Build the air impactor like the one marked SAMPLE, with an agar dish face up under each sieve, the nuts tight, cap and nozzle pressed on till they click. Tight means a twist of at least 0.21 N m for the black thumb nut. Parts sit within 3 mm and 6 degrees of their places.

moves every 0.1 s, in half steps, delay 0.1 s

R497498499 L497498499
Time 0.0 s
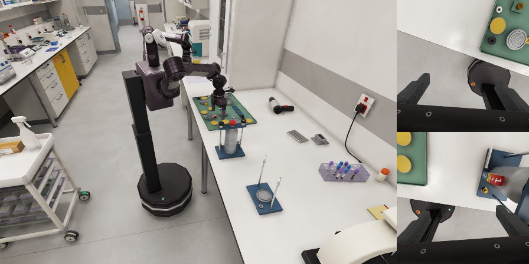C537 R529675528500600500543500410110e471584483 L474667706500600500543500410110e400585693

R497496499 L497500499
R497492499e505492502 Le504496505
R497484499e504482500 Le505490507
R497476499e505476502 Le505484509
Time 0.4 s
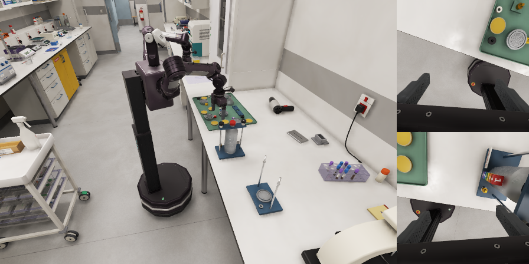C537 R529673528500600500543500410110e471582483 L474667706500600500543500410110e400584694

R497470499e505470502 L497502499e506482510
R497466499e505466502 Le507478512
R497462499e505462502 Le507476512
R497462499e505460502 Le509476512
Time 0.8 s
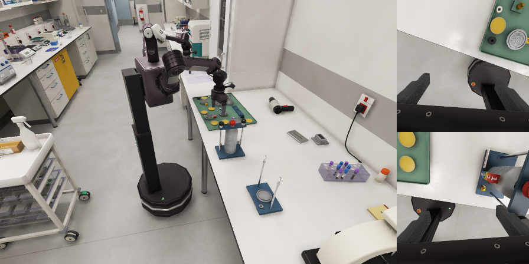C537 R529667528500600500543500410110e471577483 L474667706500600500543500410110e401581695

R497462499e505460502 Le509476512
R497462499e505462502 L498498501e508476510
R497466499e505466502 Le508478510
R497472499e505472502 L497498499e507482508
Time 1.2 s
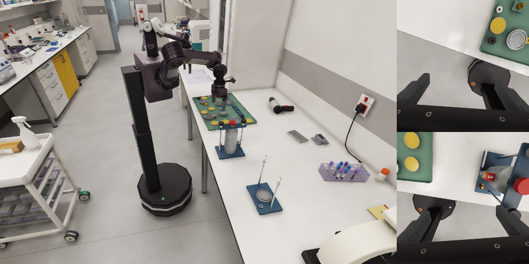C537 R529657528500600500543500410110e471567483 L474667707500600500543500410110e402574698

R497478499e505478502 Le508484505
R497484499e505484502 L497496499
hold
hold
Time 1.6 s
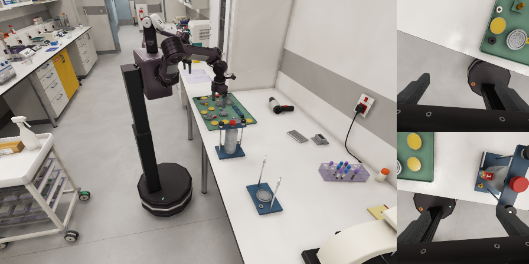C537 R529654529500600500543500410110e471563483 L474667706500600500543500410110e403572699

R497498499
L497498499
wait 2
L497490499
L497480499
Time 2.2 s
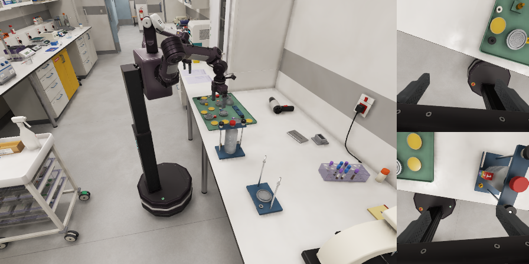C537 R529654529500600500543500410110e471563483 L474667706500600500543500410110e403572699

L499476498
L497476499
L497484499
hold
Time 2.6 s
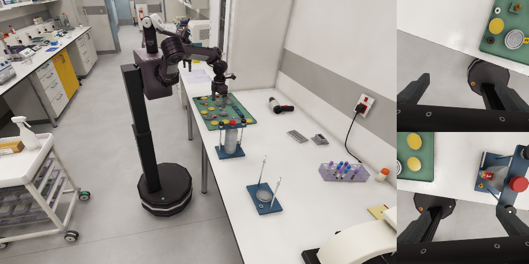C537 R529654528500600500543500410110e471563483 L474662706500600500543500410110e402570698

hold
L498498501499500498500
hold
B500499498
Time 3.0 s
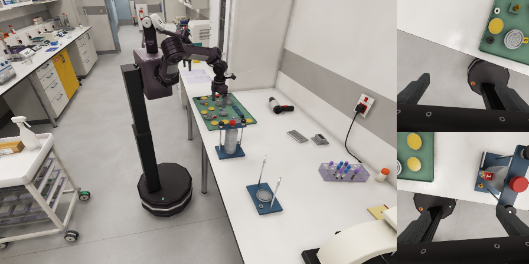C537 R529654529500600500543500410110e471563483 L474662706500600500543500410110e401571698

B499493490
B498485477
B496476464
B495469452
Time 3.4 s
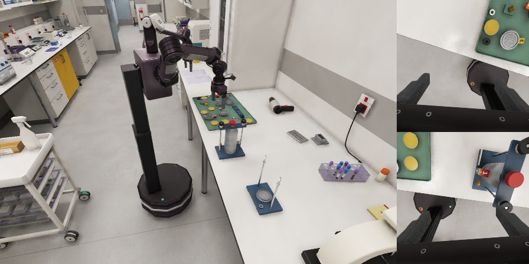C537 R527654521500600499539499408110e467563474 L481662701501600499539499408110e411570693

B494462443
B493457435
B491454430
B491453427
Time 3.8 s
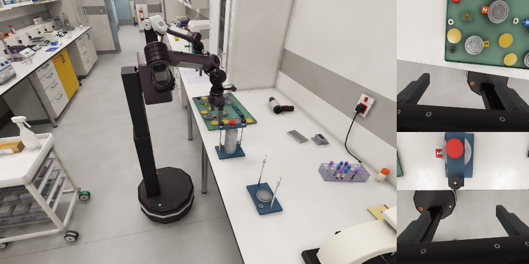C537 R520654482499600500521500402110e449564448 L507662668500600500521500402110e437570674

B491453426
L494500500 B491454429
B492457434
B493462441
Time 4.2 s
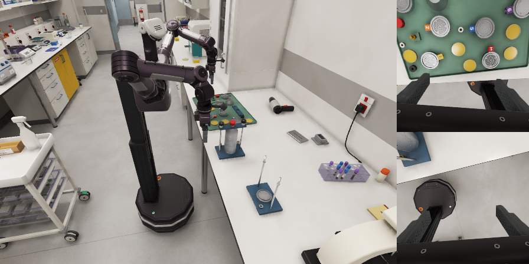C537 R500654441500600500499500400110e425563423 L528662625500600500499500400110e461571647

B494468450
B496475462
B498483475
B499492488
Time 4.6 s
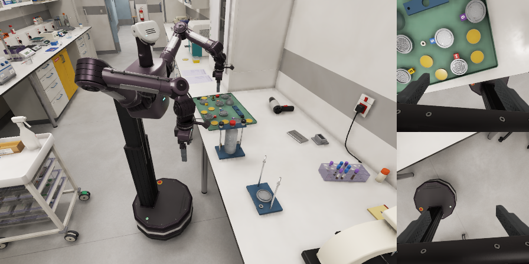C537 R483654417500600501485501401110e409563412 L536661595500600500485500401110e472571629

hold
hold
hold
L497496497
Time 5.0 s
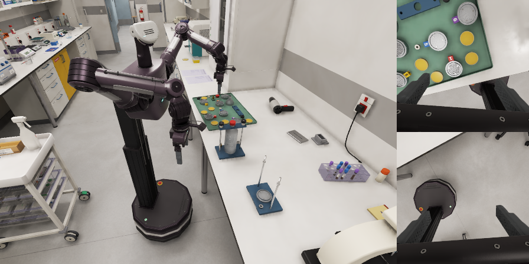C537 R482654417499600500484500401110e408563412 L537662595500600499484499401110e473571629

hold
hold
hold
hold
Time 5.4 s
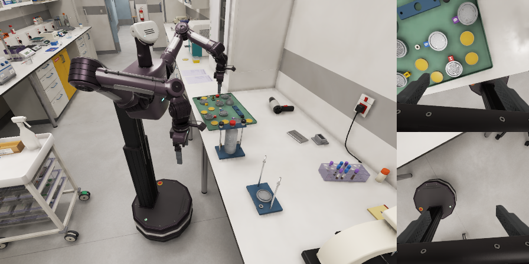C537 R481654416500600500484500401110e408563412 L537662594500600500484500401110e473571628

hold
hold
L497498503
L497496508499498498500
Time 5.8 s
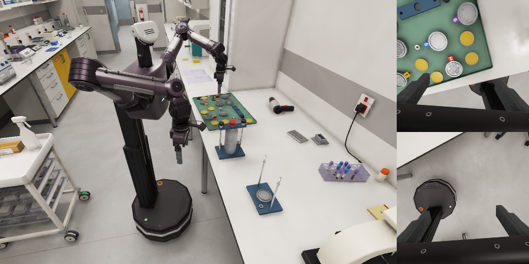C537 R482654417500600500484500401110e408563412 L537662594500600499484500401110e473571628

L497496514499496498500
L497496520499496498500
L498496529497494497500e486502509
L498496535497492497500e481504512
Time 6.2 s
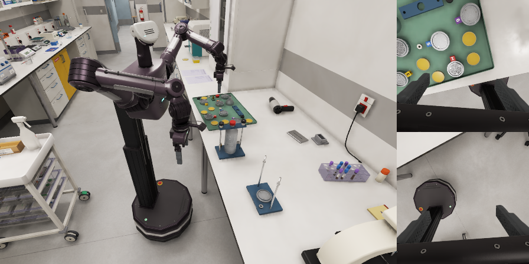C537 R481654416500600500484500401110e408563412 L537661597501600499486499401110e471571630

L495496538496492495500e478508515
L494498541496492495500e475512518
L493500543496492495500e476514520
L489504545494490496500e473520523
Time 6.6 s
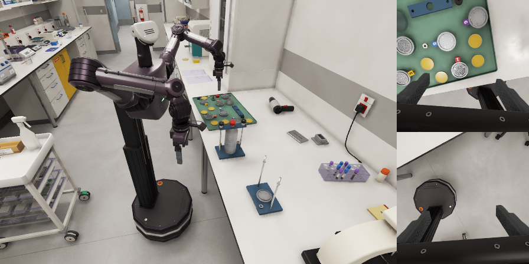C537 R481654416500600500484500401110e408563412 L537661605505600496492496400110e465573634

L489508543492490497500e471524524
L485514540492492497500e471528524
L484520536490492497500
L484524532489494498500
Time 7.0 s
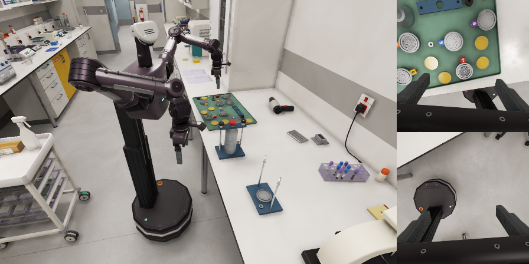C537 R481654416500600500484500401110e408563412 L534663615508599490500490401110e456581641

L484530525489496498500e477544524
L484534515488496496500e479550523
L486540503487498499500e485556523
L489542494485502499500e494556519
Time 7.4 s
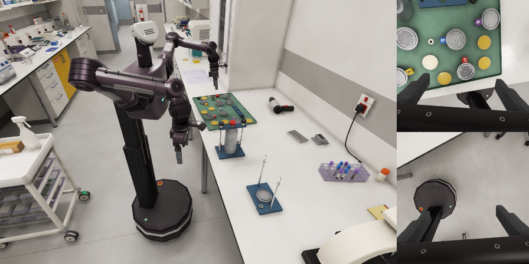C537 R481654417500600500484500401110e408563412 L532671620511597480503480402110e451591646

L492546484485506499500e499556515
L494546474487510499500e505560513
L497546463487512499500e515562507
L501544452487514501500e522556507
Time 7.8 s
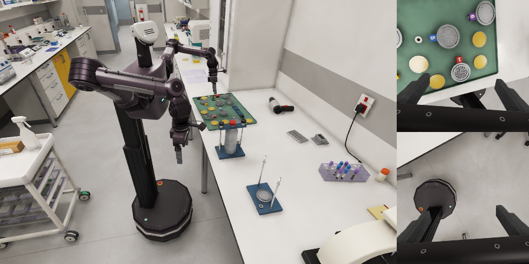C537 R481654417500600500484500401110e408563412 L531680617510595470498470405110e451601649

L501542446489518500500e529556504
L506538442491522499500e534548500
L508534437493524498500
L506530438497524497500e544540492
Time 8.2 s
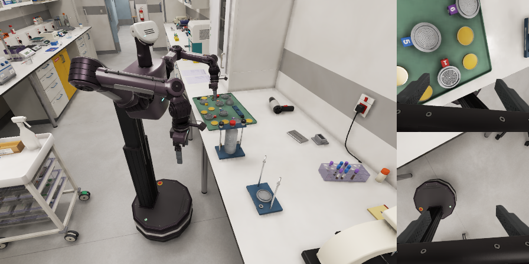C537 R481654417500600500484500401110e408563412 L532691604504592460483461409110e459614649

L509522441499526496500e545536489
L510518443500528496500e550522485
Re504500499 L512512446504528494500e555504481
L511508455507528495500e555494481
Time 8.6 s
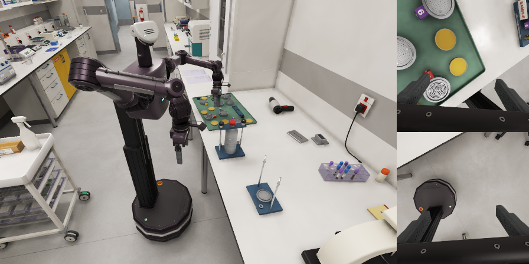C537 R481654417500600500484500401110e408563412 L534695592499591459466461414110e467619646

L512506463509528495500e554494479
L512502470510528494500e552490478
L513500478512526493500e547484478
Re506500498 L515496488514524492500e544478475
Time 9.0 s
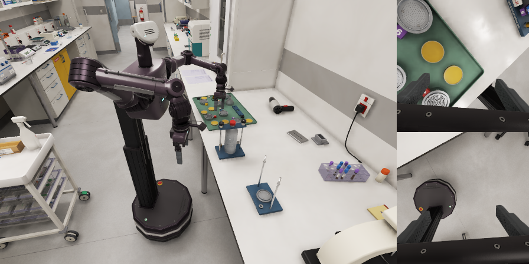C537 R481654416500600500484500401110e408563412 L538697583494594467445469423110e480616641

L515494494515524494500e541472478
L517490500517522494500e538472475
L517488506517518494500e532470477
L515486511517516494500e523468483
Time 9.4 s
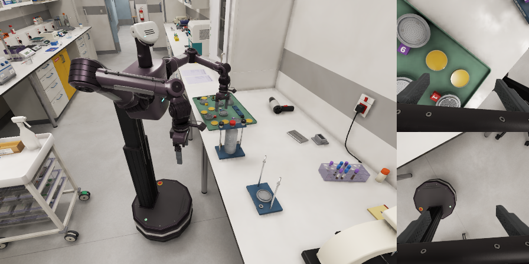C537 R481654416500600500484500401110e408564412 L542696582494598479431481431110e487610636

L514486514515516494500e521470481
L515486516515512494500e517470483
L515484516514510492500e515474484
L513484517513510495500e513474484
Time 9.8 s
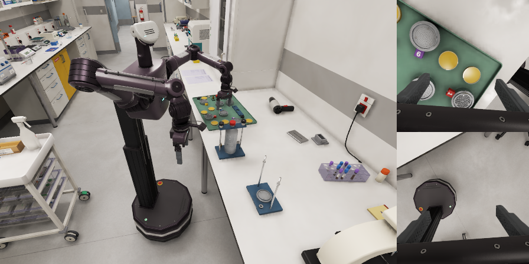C537 R481654416500600500484500401110e408564412 L546693586497600491423492437110e490604633

L510486515509508496500e511478485
L509488512507506497500e510486488
L506492510507504497500e507488491
L503494507e504488494
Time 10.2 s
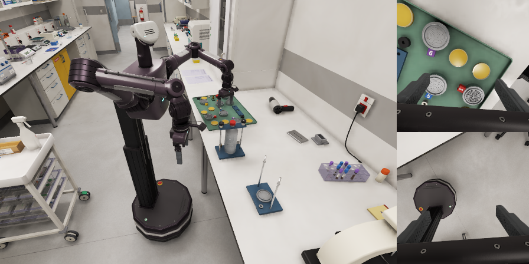C537 R481654416500600500484500401110e408564412 L549690589499600499419499441110e491600631

Le503496497
hold
hold
L498498501
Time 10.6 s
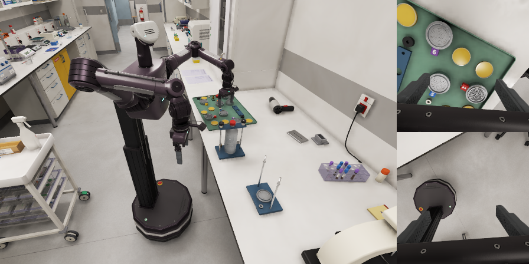C537 R481654416500600500484500401110e408564412 L549690589500600500419500441110e491600631

hold
hold
hold
L496498500
L494498500
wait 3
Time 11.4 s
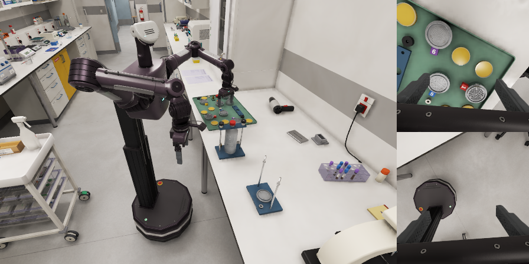C537 R481654416500600500484500401110e408564412 L549690589500600500419500441110e491600631

L500510500502502499500
L502526499502504499463
L504548499500510500500
L504568499500516500500
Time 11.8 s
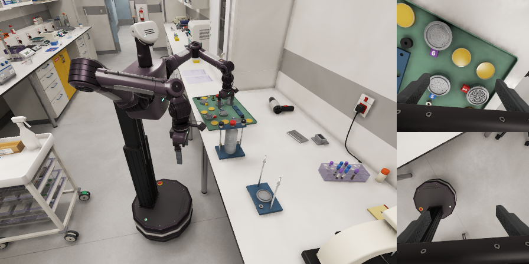C537 R481654416500600500484500401110e408564412 L549696589500600500417500444110e493601630

L504576499499520498500
L506572498499520498500
L504554499499512498500
L500534500
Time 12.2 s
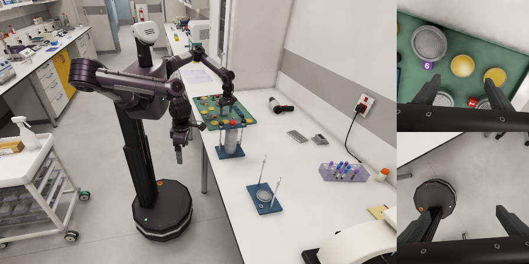C537 R482654416500600500484500401110e408564412 L551711589500600500410500456073e497607627

L498514501499502498500e505514496
Le502510499
L498496501500500500500
hold
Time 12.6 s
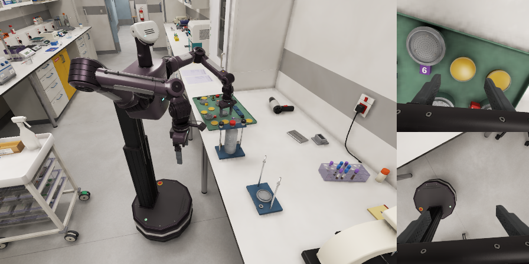C537 R481654416500600500484500401110e408563412 L551713589500600500410500456073e497609627

L497500499
L498506501
L498514501
L498530501
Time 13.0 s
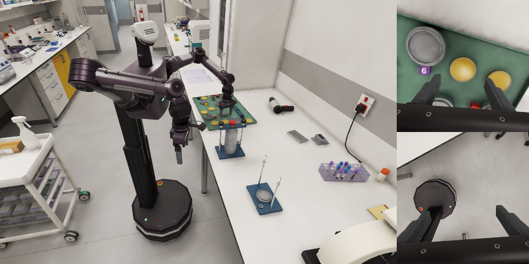C537 R481654416500600500484500401110e408564412 L551715589500600500410500456073e498609626

L497542499
L498544501
L498540501
L498530501
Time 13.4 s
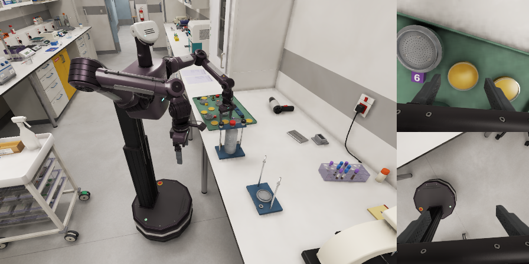C537 R482654416500600500484500401110e408564412 L551724589500600500410500456073e500614624

L498518501
L497508499
hold
hold
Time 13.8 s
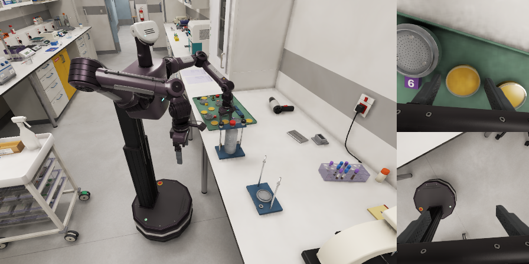C537 R481654416500600500484500401110e408564412 L551727588500600500410500456073e501615624

L498498501500500500480
hold
hold
hold
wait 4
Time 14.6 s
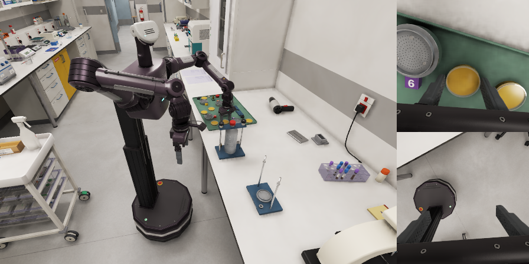C537 R481654416500600500484500401110e408564412 L551727588500600500410500456057e501615624

L498496501
L498488501500500500496
L498476501
L497456499
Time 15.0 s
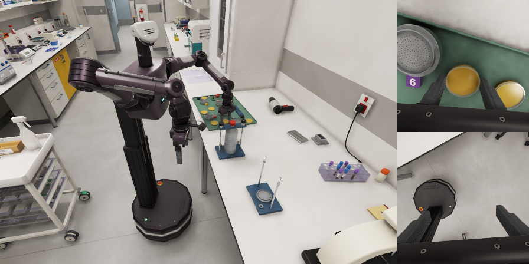C537 R481654416500600500484500401110e408564412 L551724588500600500410500456056e500614624

L497434499500502500500e492468507
L501414497500512500500
L506402493500520500500
L509398490501526502500
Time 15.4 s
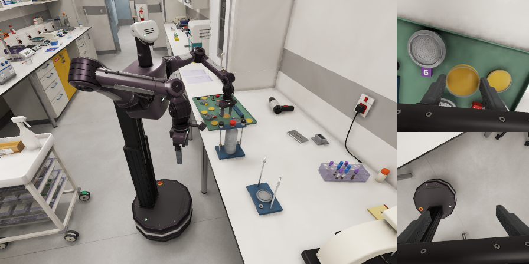C537 R481654416500600500484500401110e408563411 L552707588501600500407500464056e497606627

L514396486501530502500
L513398484500530500500e502454484
L513398484500530500500e502450482
L512396487502530499500e502442476
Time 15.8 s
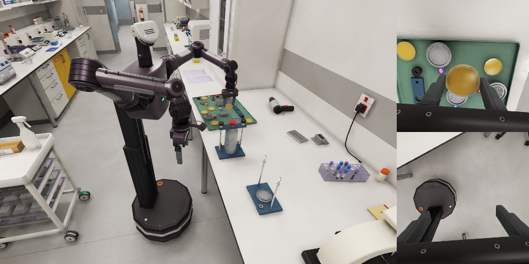C537 R482654416499600500484500401110e408564412 L555684584500600500401500486056e496597625

L514398486500528500500e502434467
L510412488501522502500e502440465
L509426490500516500500e501448468
L506448493500510500500e499462475
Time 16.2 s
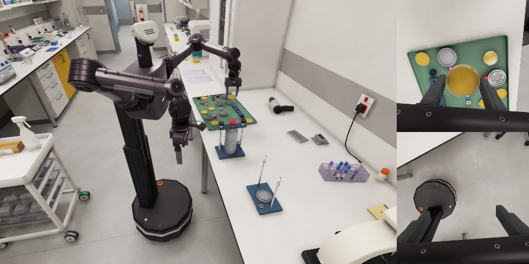C537 R481654416500600500484500401110e408564412 L558665582500600500400500504056e495583620

L503468497e501476480
L500486500e501488487
hold
hold
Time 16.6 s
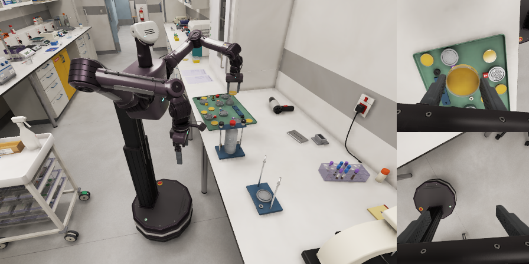C537 R481654416500600500484500401110e408564412 L559661581500600500400500505056e495580617

hold
B500499499
B503496493
B509489481
B515480467
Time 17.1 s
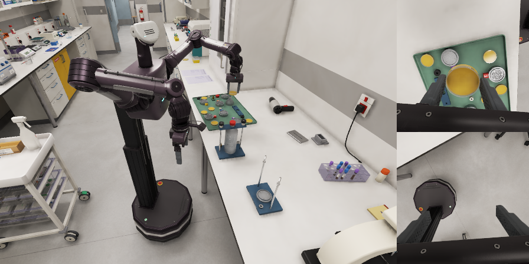C537 R480654415500600500483500401110e406564410 L560661579500600500400500507056e498580613

B520471455
B525464445
B528459436
B530456430
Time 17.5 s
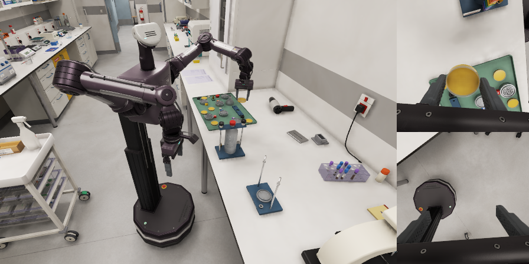C537 R473654395499600500471500404110e400564400 L572661548500600500402500519056e514580591

B530454428
B530453427
B530455429
B528459434
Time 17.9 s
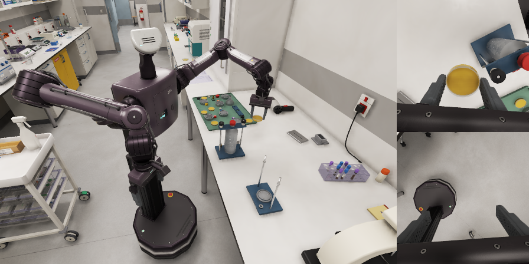C537 R453654363500600500451500413110e381564385 L583661490500600500408500540056e535580547

B525463442
B521469451
B517477463
B511485475
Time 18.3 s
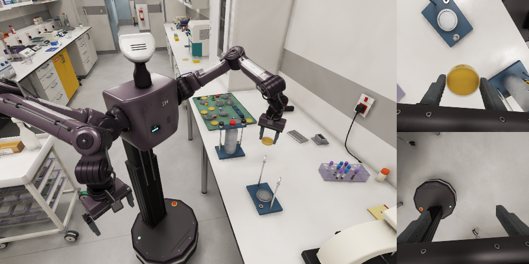C537 R428655338500600501434501424110e362564374 L581661437500600501418500557056e546580501

B505493489
hold
hold
hold
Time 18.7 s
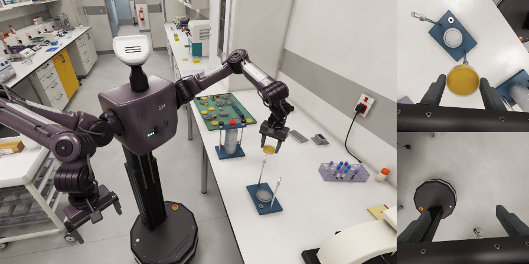C537 R424654336500600500432500426110e360564373 L580661431500600500420500560056e547580497

hold
hold
hold
hold
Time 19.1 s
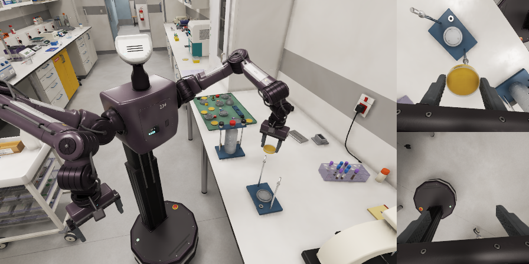C537 R425654336500600501432500426110e361564373 L581661430500600500420500560056e547580496

hold
hold
L500500494
L498500479
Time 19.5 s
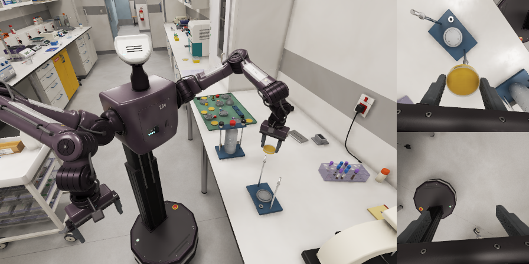C537 R425654336500600500432500426110e361564373 L580661430500600500420500559056e547580495

L500502460500502500500
L500506444
L499520436499502498500
L498536439499504498500
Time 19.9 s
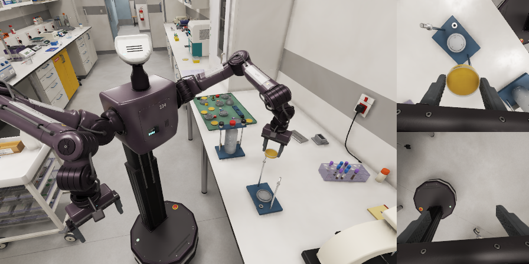C537 R425654336500600500432500426110e361564373 L581662420500600500420500560056e547581484

L500556460
L500572483
L501586497
L501594504
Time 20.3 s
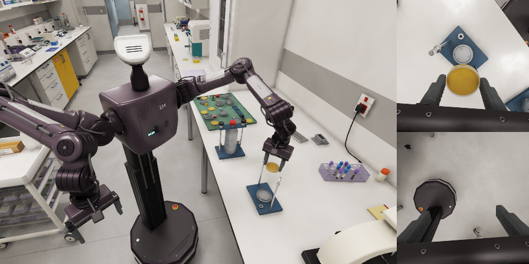C537 R424654336500600501432500426110e361564373 L581674412500600500421500562056e549586478

L500598504
L499598503
L498594501e513570484
L499588503e510568488
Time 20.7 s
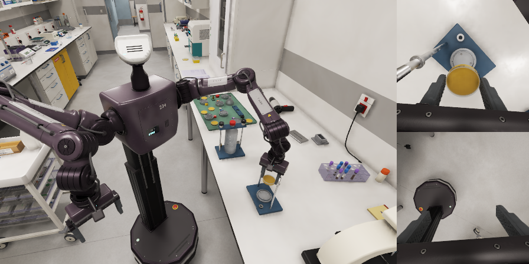C537 R425654336500600500432500426110e361564373 L581695412500600500421500562056e552597475

L500576504
L499558503
L497538503
L497522503
